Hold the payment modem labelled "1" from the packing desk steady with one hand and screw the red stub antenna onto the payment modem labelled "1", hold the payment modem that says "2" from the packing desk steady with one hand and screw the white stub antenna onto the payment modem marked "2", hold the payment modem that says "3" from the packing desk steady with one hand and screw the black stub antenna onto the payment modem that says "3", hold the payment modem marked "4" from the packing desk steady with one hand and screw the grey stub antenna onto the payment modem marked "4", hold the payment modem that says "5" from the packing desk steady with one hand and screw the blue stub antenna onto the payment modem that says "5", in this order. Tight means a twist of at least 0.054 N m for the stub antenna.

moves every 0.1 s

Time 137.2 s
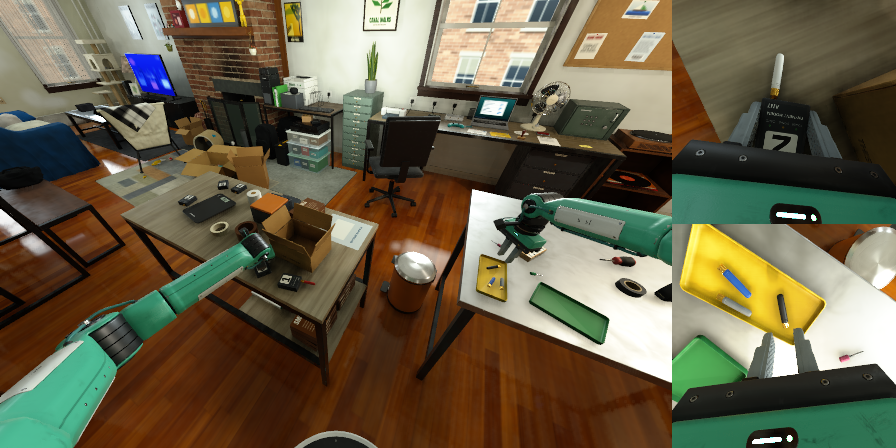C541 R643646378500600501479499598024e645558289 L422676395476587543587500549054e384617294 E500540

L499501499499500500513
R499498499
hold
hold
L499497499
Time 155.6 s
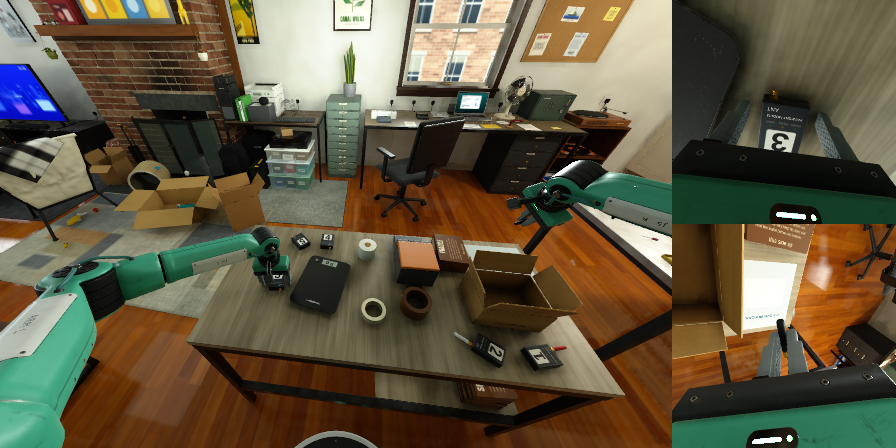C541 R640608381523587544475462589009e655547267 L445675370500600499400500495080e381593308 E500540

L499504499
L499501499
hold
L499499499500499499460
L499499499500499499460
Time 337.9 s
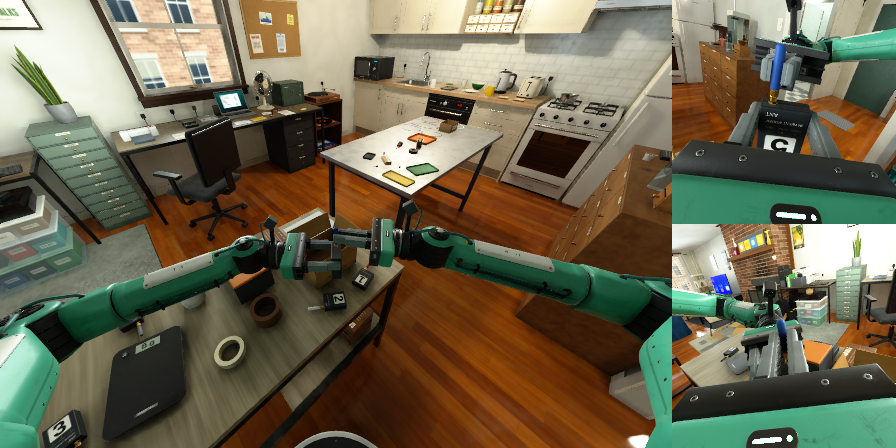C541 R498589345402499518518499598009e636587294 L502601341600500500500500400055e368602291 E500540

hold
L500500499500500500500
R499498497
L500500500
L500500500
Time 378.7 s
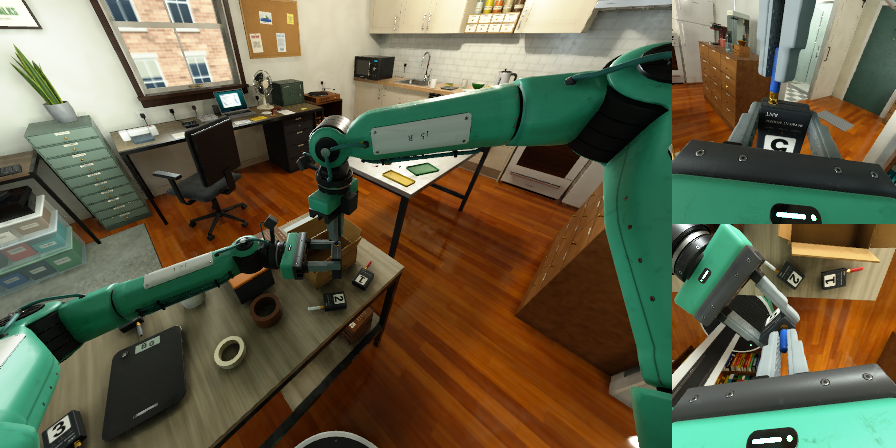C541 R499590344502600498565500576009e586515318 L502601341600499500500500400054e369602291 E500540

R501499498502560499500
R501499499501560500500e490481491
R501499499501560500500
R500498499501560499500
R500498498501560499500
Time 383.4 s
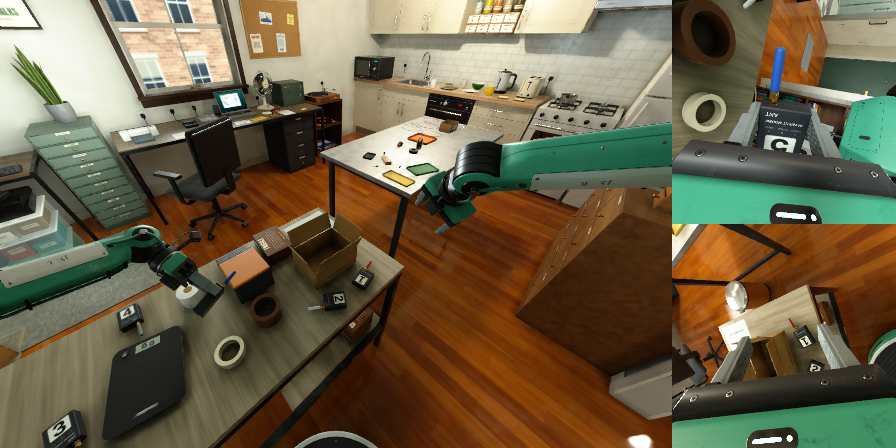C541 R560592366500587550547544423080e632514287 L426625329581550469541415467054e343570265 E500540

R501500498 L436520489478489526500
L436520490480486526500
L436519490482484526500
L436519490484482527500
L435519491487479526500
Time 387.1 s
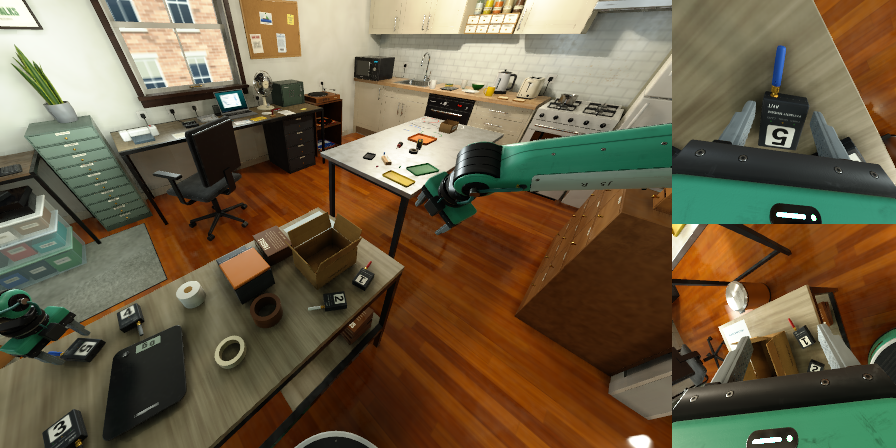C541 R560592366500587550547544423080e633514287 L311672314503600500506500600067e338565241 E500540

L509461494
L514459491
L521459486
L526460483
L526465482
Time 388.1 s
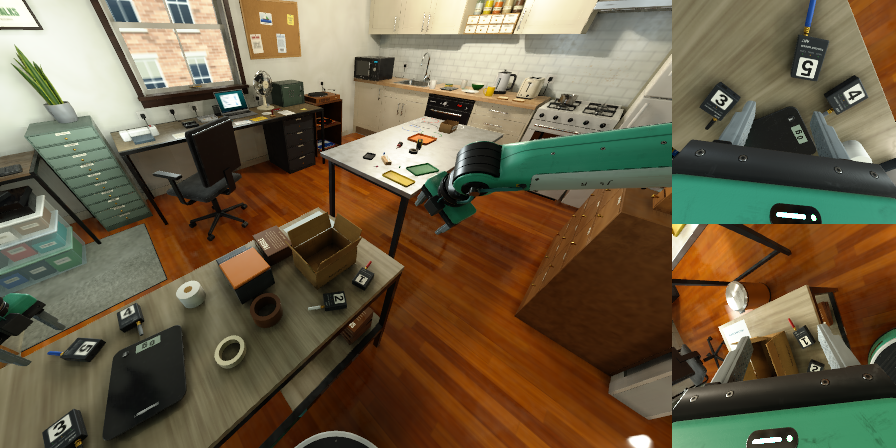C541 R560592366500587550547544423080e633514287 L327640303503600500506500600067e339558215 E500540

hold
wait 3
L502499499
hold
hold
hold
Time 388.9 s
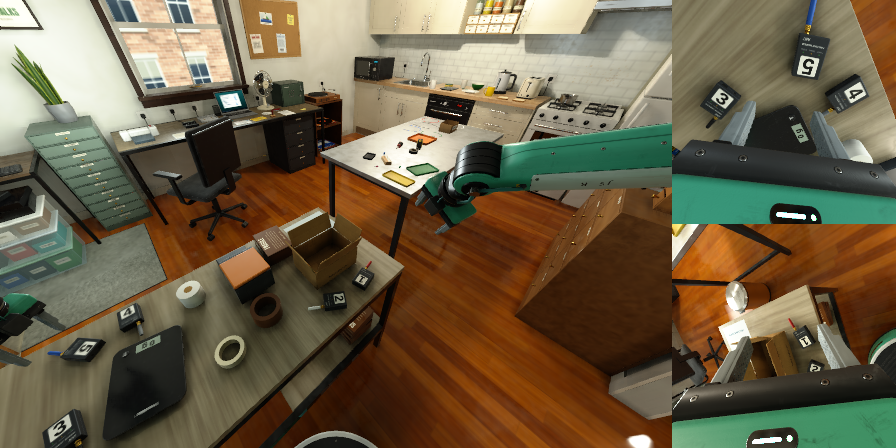C541 R560592366500587550547544423080e633514287 L328640303503600500506500600067e339558215 E500540

hold
hold
hold
hold
hold
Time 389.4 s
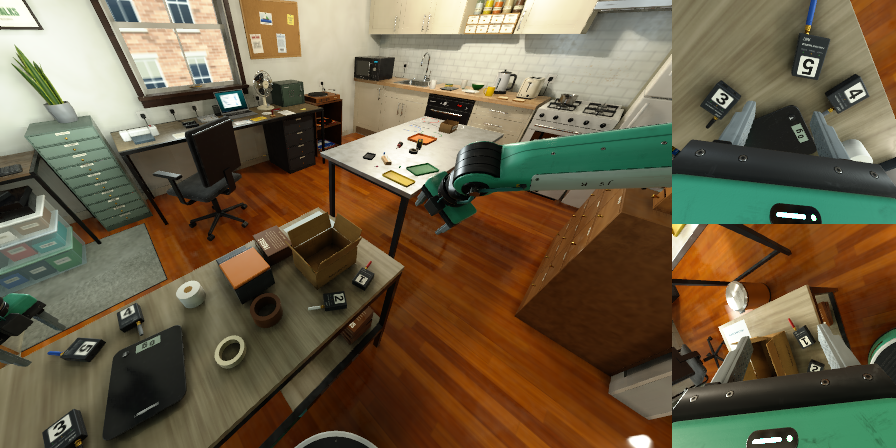C541 R560592366500587550547544423080e633514287 L328640303503600500506500600067e339558215 E500540

done
